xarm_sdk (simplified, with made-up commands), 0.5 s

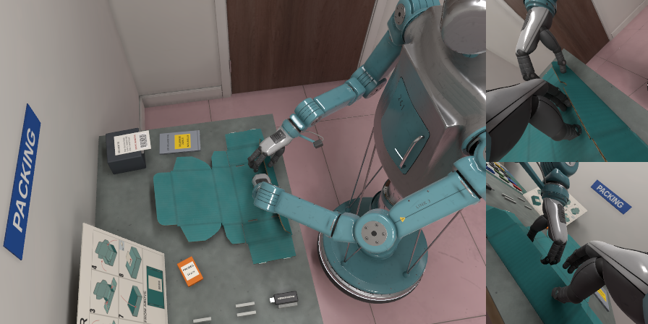R 491 -78 58, 34 12 -93, 88 32 36, 43, tips 15 17 125, 21 75 125, 4 75 125. L 511 14 18, 5 0 -100, -3 100 0, 42, tips 15 -19 124, 21 -76 125, 4 -75 125. Base. Camera 647 650 1211, -7 -55 -84, -99 16 -2
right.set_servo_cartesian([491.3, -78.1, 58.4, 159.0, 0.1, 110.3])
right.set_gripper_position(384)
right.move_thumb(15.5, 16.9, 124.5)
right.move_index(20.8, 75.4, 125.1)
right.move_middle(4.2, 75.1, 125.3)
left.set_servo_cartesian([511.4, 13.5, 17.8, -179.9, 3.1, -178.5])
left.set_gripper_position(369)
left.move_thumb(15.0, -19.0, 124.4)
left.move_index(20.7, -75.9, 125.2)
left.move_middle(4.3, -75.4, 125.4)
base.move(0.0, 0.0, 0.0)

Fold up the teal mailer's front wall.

right.set_servo_cartesian([469.0, -101.6, 94.7, 159.7, -4.2, 111.2])
right.set_gripper_position(342)
right.move_thumb(14.8, 24.6, 123.4)
right.move_index(20.7, 77.4, 125.1)
right.move_middle(4.2, 78.1, 125.3)
left.set_servo_cartesian([510.6, 15.6, 9.8, -180.2, 2.9, -178.6])
left.set_gripper_position(366)
left.move_thumb(14.6, -19.5, 124.5)
left.move_index(21.2, -76.9, 125.4)
left.move_middle(4.3, -75.6, 125.4)
base.move(0.1, 0.1, 0.0)
